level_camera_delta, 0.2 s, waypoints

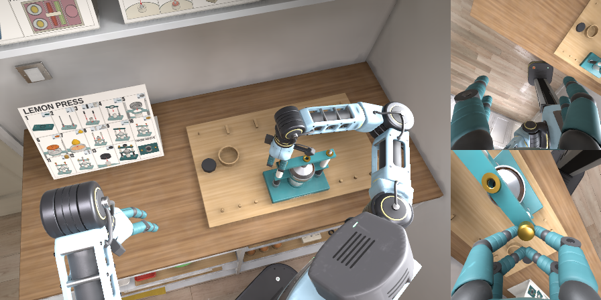R 166 959 461, 0 100 0, -35 0 -94, 18, tips 19 -16 130, 19 18 131, -19 4 127, -19 -5 127. L -202 661 138, 0 100 0, 72 0 69, 112, tips 19 66 131, 19 -66 131, -19 -66 131, -19 66 131. Base. Camera 2047, 0 89 46, 100 0 0

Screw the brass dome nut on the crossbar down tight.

R502500504500529500486t500534479i499452460m500465468r500535467 B500501500
